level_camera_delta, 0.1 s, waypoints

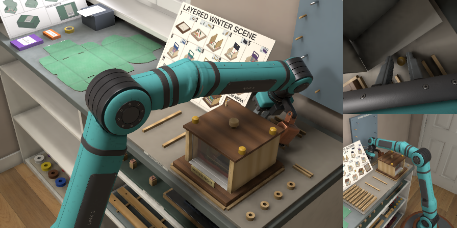R 281 841 1157, -28 89 35, 93 16 34, 28. Base. Camera 875, 0 58 81, 100 1 0

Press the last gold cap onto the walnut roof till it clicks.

R501500500500501500472 B501499500
